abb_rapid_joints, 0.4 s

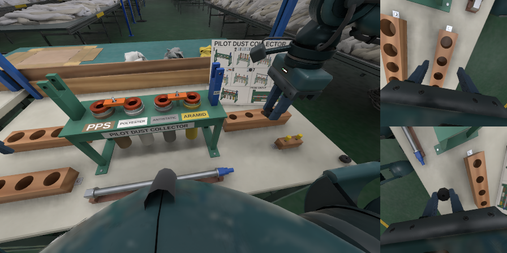R joints 129 68 -103 128 -65 100 -21, 320 -266 229, 0 -1 -100, 99 -16 0, 28. L joints 119 95 -103 120 -84 105 -64, 316 430 164, 1 0 -100, -100 0 -1, 70. Torso joints 264. Base. Head -10 48. Camera 107 -13 450, 66 -11 -75, -17 -99 0
T_ROB_R: MoveAbsJ [129.1,68.3,-103.4,127.6,-64.8,99.9,-20.9], vmax, fine, tool0;
T_ROB_R: g_MoveTo 27.9;
T_ROB_L: MoveAbsJ [119.4,94.9,-103.1,120.0,-84.1,104.8,-64.0], vmax, fine, tool0;
T_ROB_L: g_MoveTo 69.9;
Set_torso [263.8];
Set_base [0.0,0.0,0.0];
Set_head [-9.6,48.3];

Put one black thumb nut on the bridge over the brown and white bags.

T_ROB_R: MoveAbsJ [126.8,57.4,-98.1,123.1,-60.9,98.4,-43.4], vmax, fine, tool0;
T_ROB_R: g_MoveTo 21.9;
T_ROB_L: MoveAbsJ [119.3,95.0,-103.3,120.1,-84.2,104.6,-64.1], vmax, fine, tool0;
Set_torso [265.0];
Set_base [0.0,0.1,0.0];
